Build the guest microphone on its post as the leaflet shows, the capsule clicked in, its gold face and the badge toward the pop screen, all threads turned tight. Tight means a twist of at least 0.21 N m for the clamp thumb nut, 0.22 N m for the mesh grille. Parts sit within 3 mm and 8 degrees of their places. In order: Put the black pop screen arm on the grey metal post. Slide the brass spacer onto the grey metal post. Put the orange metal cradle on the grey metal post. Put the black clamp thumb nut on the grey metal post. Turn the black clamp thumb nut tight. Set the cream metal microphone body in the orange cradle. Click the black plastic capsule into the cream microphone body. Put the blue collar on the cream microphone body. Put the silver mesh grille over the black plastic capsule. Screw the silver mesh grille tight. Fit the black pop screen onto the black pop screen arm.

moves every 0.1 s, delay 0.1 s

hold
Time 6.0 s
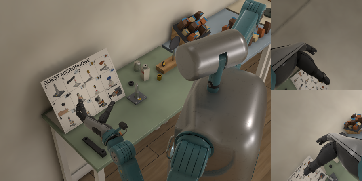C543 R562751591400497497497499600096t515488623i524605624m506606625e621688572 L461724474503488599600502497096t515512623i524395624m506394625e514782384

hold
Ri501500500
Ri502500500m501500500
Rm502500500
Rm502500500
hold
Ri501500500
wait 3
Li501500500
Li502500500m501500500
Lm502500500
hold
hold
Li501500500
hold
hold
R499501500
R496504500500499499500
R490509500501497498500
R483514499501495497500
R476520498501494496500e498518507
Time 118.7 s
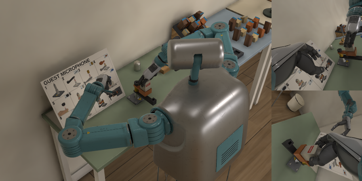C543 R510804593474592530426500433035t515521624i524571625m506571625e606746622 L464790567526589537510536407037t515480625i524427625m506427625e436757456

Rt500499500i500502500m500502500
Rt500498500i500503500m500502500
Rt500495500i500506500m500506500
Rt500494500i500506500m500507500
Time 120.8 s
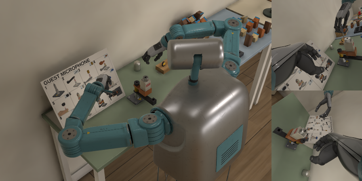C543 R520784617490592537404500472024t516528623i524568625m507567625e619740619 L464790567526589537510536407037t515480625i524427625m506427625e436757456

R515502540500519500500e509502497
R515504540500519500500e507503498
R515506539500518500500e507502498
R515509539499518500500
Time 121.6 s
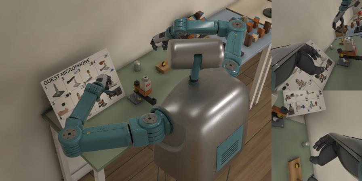C543 R534790650510593535403500526031t515524624i524570626m507570625e624742617 L464790567526589537510536407037t515480625i524427625m506427625e436757456

R512524533500518500500
R510529529500518501500
R509532525500519501500e487506504
R507536519500519500500
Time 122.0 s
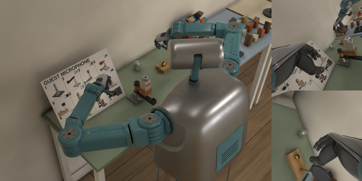C543 R539800664518594530414500551031t515524624i524570626m507570625e621745619 L464790567526589537511536407037t515480625i524427625m506427625e436757456

R504537513500517500500
R502535507500513500500
R501528503500509501500
R500519501501505501500
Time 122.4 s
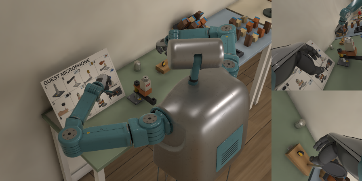C543 R542815670525594524429501571031t515524624i524570626m507570625e614749620 L464790567526589537511536407037t515480625i524427625m506427625e436757456

R500511500
R500505499
hold
R500500500
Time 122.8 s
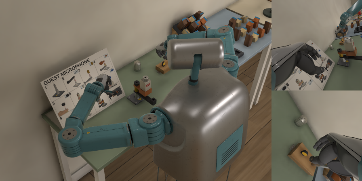C543 R542820670525594523433500574031t515524624i524570626m507570625e613752621 L464790567526589537510536407037t515480625i524427625m506427625e436757456

hold
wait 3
R500508500
R500517500499499500500
R499521500
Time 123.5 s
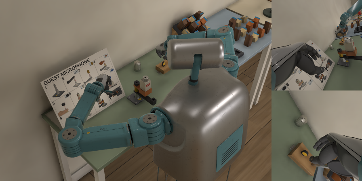C543 R542821670525594523433500574031t515524624i524570626m507570625e613752621 L464790567526589537510536407037t515480625i524427625m506427625e436757456

R499520500
R500518499
R500514500
R500508500
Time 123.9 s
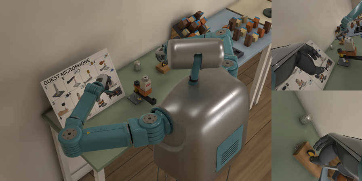C543 R542830670525594523432501573031t515524624i524570626m507570625e611756621 L464790567526589537511536407037t515480625i524427625m506427625e436757456

hold
hold
Rt500502501i500496500m500497500
Rt500504501i500494500m500495500
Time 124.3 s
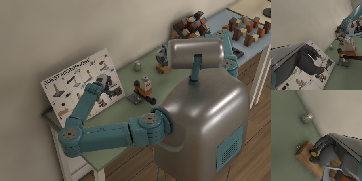C543 R542832670525594523432500573031t515524624i524570626m507570625e610757621 L464790567526589537510536407037t515480625i524427625m506427625e436757456

Ri500494500m500495500
Rt500506500i500494500m500494500
Rt500506500i500494500m500495500
Rt500506500i500494500m500494500
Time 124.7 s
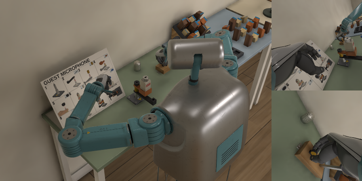C543 R542832670525594523432500573019t515529625i524563626m507564626e610757621 L464790567526589537510536407037t515480625i524427625m506427625e436757456

Rt500506500i500494500m500494500
Rt500506500m500494500
Rt500503499i500497499m500498499
Rt501512496i499493497m499495497
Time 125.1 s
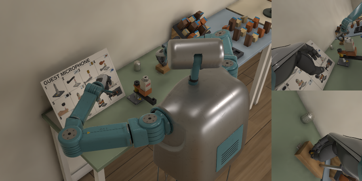C543 R542832670525594523432500573008t515534625i524557626m507557626e610757621 L464790567526589537510536407037t515480625i524427625m506427625e436757456

Rt502520492i498490495m499492495
Ri498490496
Rt502521491i497489495m500491495
Rt502523490i497487495m500490495
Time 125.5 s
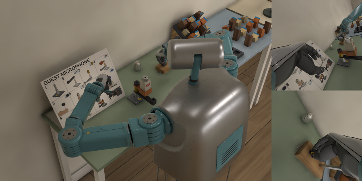C543 R542832670525594523432500573005t516537624i524556625m506557624e610757621 L464790567526589537510536407037t515480625i524427625m506427625e436757456

hold
hold
R500489500e501492501
R499477499
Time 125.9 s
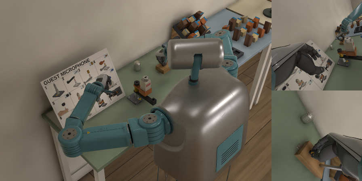C543 R542832670525594523432500573004t516537624i523556625m507557624e610757621 L464790567526589537510536407037t515480625i524427625m506427625e436757456

R497465492
R494459483t502521491
R489457473
R486459465e499483500
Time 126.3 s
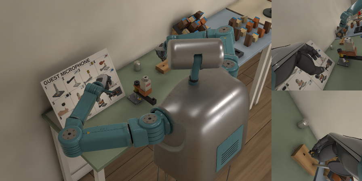C543 R540817665525594523432500573004t516537624i523556625m507557624e613751621 L464790567526589537510536407037t515480625i524427625m506427625e436757456

R484462460500501500500t502520492i498488495m498491496e491484501
R483465458e488483501
R482469456
R481470454499501500500
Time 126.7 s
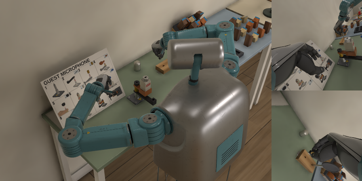C543 R533801648524594523432499574004t515537624i524556625m506557625e611745621 L464790567526589537510536407037t515480625i524427625m506427625e436757456

R481473453
R481474453
R481476452e467484498
R480478451e462481495
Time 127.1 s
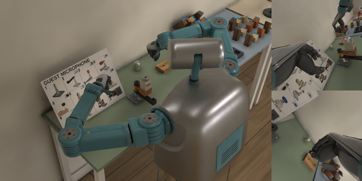C543 R525789629524594522433500574004t515537624i524556625m506557625e602739621 L464790567526589537510535407037t515480625i524427625m506427625e437757456

R480480450500501500500e460482493
R480481449e457484490
R480486449e455480486
R480491451499501500500e458471479
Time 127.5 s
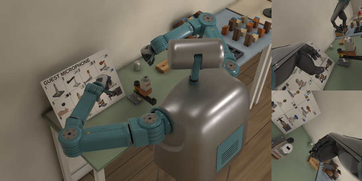C543 R516781607524594522434499575004t515537624i524556625m506557625e585732619 L464790567526589537510535407037t515480625i524427625m506427625e436757456

R485501462e467475480
R491511475e476490486
R495514489
R498511497
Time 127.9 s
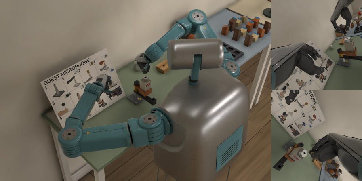C543 R511783593525594522434500575004t515537624i524556625m506557625e571723611 L464790567526589537510536407037t515480625i524427625m506427625e436757456

R500505500
hold
hold
hold
hold
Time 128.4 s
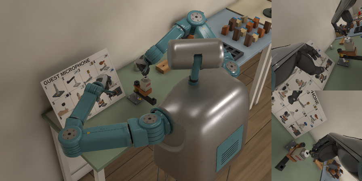C543 R510785593525595522434500575004t515537624i524556625m506557625e569725611 L464790567526589537510536407037t515480625i524427625m506427625e436757456

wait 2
R500501500500499500500
R500501500500498500500
R500502500500498501500
R500504500
R500506500
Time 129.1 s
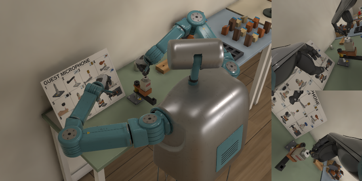C543 R510785593524595522433500574004t515537624i524556625m506557625e570725612 L464790567526589537510536407037t515480625i524427625m506427625e436757456

R500506500
R500506500
R500506500
R500505500
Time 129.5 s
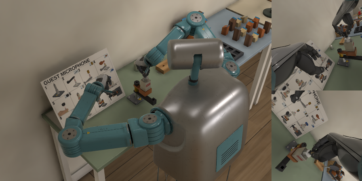C543 R510788593523595522433499574004t515537624i524556625m506557625e570726612 L464790567526589537511536407037t515480625i524427625m506427625e436757456

R499504500
hold
hold
hold
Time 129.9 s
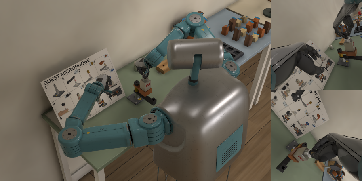C543 R510789593523595522433499574004t515537624i524556625m506557625e569727612 L464790567526589537510536407037t515480625i524427625m506427625e436757456

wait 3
R500502500
R500504500
R500506500
R500508500i497487495
R501509500
